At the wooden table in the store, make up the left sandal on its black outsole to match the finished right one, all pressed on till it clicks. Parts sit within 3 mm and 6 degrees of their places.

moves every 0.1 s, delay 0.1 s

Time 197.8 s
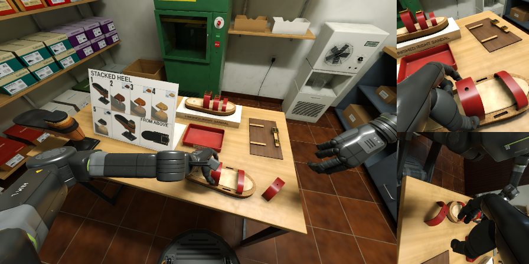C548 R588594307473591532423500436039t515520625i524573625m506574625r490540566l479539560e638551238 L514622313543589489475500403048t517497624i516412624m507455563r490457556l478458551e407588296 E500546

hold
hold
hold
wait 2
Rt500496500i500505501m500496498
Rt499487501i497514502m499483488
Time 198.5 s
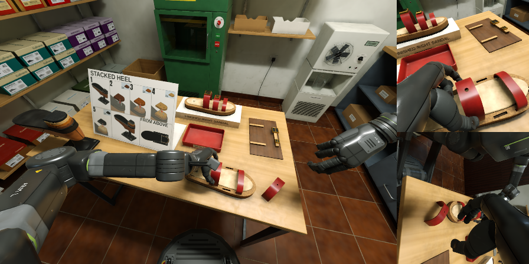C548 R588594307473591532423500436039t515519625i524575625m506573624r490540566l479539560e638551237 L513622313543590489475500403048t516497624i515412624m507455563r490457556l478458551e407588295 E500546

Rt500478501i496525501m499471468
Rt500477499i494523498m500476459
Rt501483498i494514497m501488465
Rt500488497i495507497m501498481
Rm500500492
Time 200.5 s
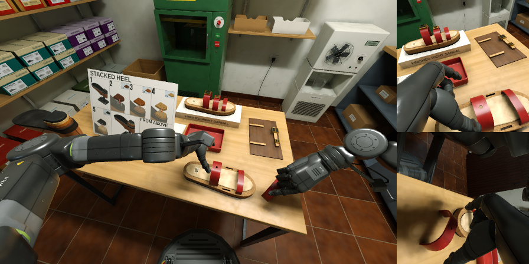C548 R568619300473591532424500435072t515488623i515605624m506543574r490540566l479539560e637555242 L505602321547588494484501401063t515506624i515400626m507457570r490459561l479461555e400577296 E500546

L452479530503488497500r500501505l500500502e464485478
L450484526503489499500r500502503e464486475
L448486523503490500500m500500501r500500502l500500502e466485472
L445488520504490502500r500500501l500500502
L443490517504490503500
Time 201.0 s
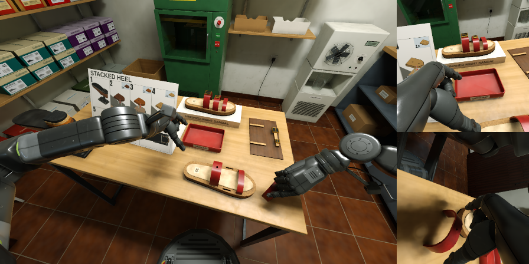C548 R568621300473591532424500435072t515488623i515605624m506543574r490540566l479539560e637555242 L481594334548587508503507400063t515507624i515400626m507457574r490460566l478461558e383569283 E500546

L442491513504490504500
L442492510504491505500
L442491507504491506500
L442491504504491507500
L443490501504491508500
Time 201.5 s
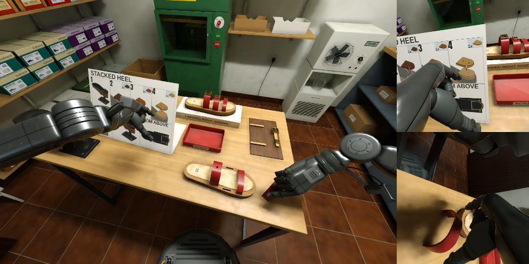C548 R568620300473591532424500435072t515488623i515605624m506543574r490540566l479539560e638555242 L452589339538590521518515403063t515507624i515400626m507457574r490460566l478461559e370563264 E500546

L443489499504492508500
L443487496504493509500
L444486493504493511500
L446484491504493512500
L448481489504494513500
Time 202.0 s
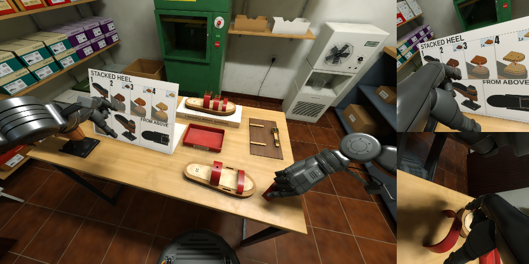C548 R568620300473591532424500435072t515488623i515605624m506543574r490540566l479539560e638555242 L423583337519593531527526407063t515507624i515400626m507457574r490460566l478461559e364554244 E500546

L450478487504495514500
L452476484504495516500
L456474483504495516500
L463474484504496516500e501492469
L478483490502498510500
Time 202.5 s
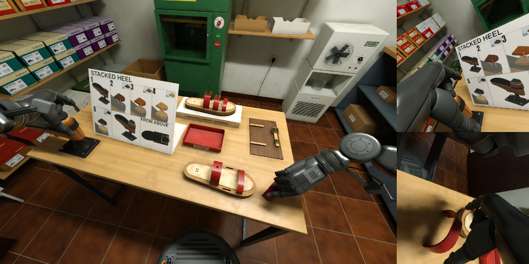C548 R568620300473591532424500435072t515488623i515605624m506543574r490540566l479539560e638555242 L399571329492592538526539411063t515507624i515400626m507457574r490460566l478461559e363547225 E500546

L491493497
L499499501
hold
L501500501500500501500
L500500501
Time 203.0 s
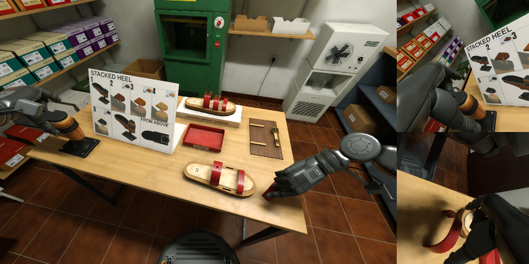C548 R568620300473591532424500435072t515488623i515605624m506543574r490540566l479539560e638555242 L397569328488592538525540412063t515507624i515400626m507457574r490460566l478461559e363547223 E500546

L500500501500500500500
hold
hold
R500500503
hold
hold
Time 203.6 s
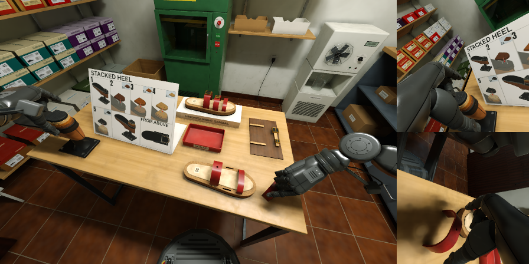C548 R568620301473591532424500435072t515488623i515605624m506543574r490540566l479539560e638555243 L397569328488592539525540412063t515507624i515400626m507457574r490460566l478461559e363547223 E500546

R500500501
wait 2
R500509500500500501500
R500517499
R500521499
R500519501500501500500
